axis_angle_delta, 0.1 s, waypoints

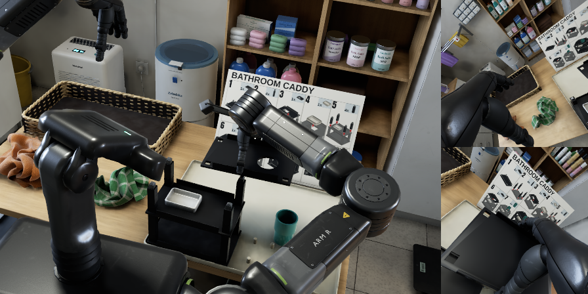R 561 -155 250, 0 0 -100, 100 -6 0, 96, tips 16 -23 117, 21 118 117, 4 117 119, -12 117 116, -27 105 102. L 490 152 524, 0 0 -100, -100 0 0, 96, tips 15 12 123, 21 -106 124, 4 -106 125, -13 -107 122, -28 -104 102. Base. Camera -421 -273 996, 79 15 -59, 23 -97 6

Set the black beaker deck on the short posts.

right position: -4.9 6.9 0.8; rotation: -0.22 0.21 0.95 0.8; thumb: -0.2 3.3 0.7; index: -0.1 -2.3 0.7; middle: 0.0 -1.3 0.3; ring: 0.1 -0.6 0.2; little: 0.0 0.2 -0.2
left position: 0.0 0.0 0.0; rotation: 0.27 0.96 -0.08 0.2
base: 0.0 0.1 0.0
